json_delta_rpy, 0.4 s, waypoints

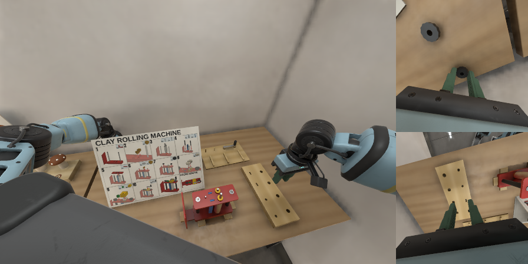R 464 -179 181, 1 1 -100, -51 86 1, 28. L 504 626 22, 19 -4 -98, 26 97 1, 27. Base. Camera 134 26 618, 72 24 -65, 31 -95 0

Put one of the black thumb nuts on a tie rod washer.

{"left": {"position": {"x": -6.7, "y": -21.5, "z": 143.7}, "rotation": {"roll": 2.6, "pitch": 0.1, "yaw": -11.2}, "grip": 0.15}}
